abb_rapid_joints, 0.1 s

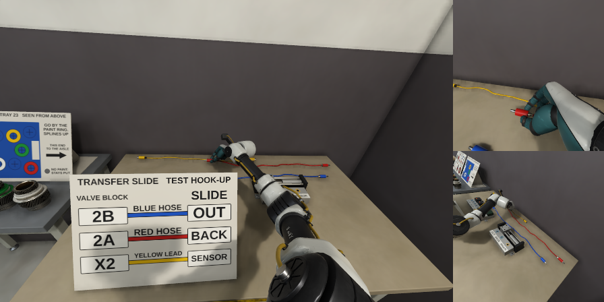R joints 28 52 70 59 -47 42, 586 -587 45, 50 46 -73, 68 -73 1, 3, tips 15 34 124, 16 59 125, 6 44 67, -9 40 59, -21 40 53. Torso joints 300. Base. Head -50 30. Camera 86 -75 560, 52 -66 -54, -76 -65 5
MoveAbsJ [27.7,52.3,70.4,59.3,-47.5,42.4], vmax, fine, tool0;
g_MoveTo 3.0;
Set_thumb [15.3,33.8,124.1];
Set_index [15.8,59.5,124.8];
Set_middle [6.4,44.0,66.7];
Set_ring [-9.5,40.3,58.8];
Set_little [-21.1,39.8,53.1];
Set_torso [299.7];
Set_base [0.0,0.0,0.0];
Set_head [-49.6,29.9];

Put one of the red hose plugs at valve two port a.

MoveAbsJ [27.7,52.4,70.5,59.5,-47.6,42.5], vmax, fine, tool0;
g_MoveTo 0.0;
Set_thumb [16.3,42.8,121.7];
Set_index [16.9,51.6,122.5];
Set_middle [6.5,44.0,63.7];
Set_ring [-10.5,41.3,56.8];
Set_little [-21.1,40.8,51.1];
Set_head [-49.5,29.9];
